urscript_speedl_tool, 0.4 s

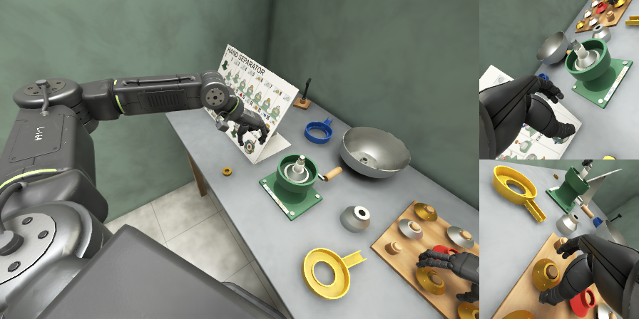R 465 519 70, 0 100 0, -56 0 83, 70, tips 13 -2 104, 20 80 105, 5 80 105, -9 34 56, -18 32 50. L 35 415 413, 0 100 0, -98 0 -21, 46, tips 12 -10 105, 20 -68 105, 5 -69 105, -8 -34 55, -18 -33 50. Base. Head 28 50. Camera 1338, 0 77 64, 100 0 0

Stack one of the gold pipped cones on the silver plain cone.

speedl(in_tool([0.000, 0.001, 0.049, 0.00, 0.00, 0.00]), a=5) # right
rq_move(34) # right
set_thumb([0.000, 0.000, 0.000]) # right
set_index([0.000, 0.000, 0.000]) # right
set_middle([0.000, 0.000, 0.000]) # right
set_ring([0.000, 0.000, 0.000]) # right
set_little([0.000, 0.000, 0.000]) # right
speedl(in_tool([0.000, 0.000, 0.000, 0.00, 0.00, 0.00]), a=5) # left
rq_move(108) # left
set_thumb([0.000, 0.000, 0.000]) # left
set_index([0.000, 0.000, 0.000]) # left
set_middle([0.000, 0.000, 0.000]) # left
set_ring([0.000, 0.000, 0.000]) # left
set_little([0.000, 0.000, 0.000]) # left
set_base([0.000, 0.000, 0.000])
set_head([0.00, 0.00])
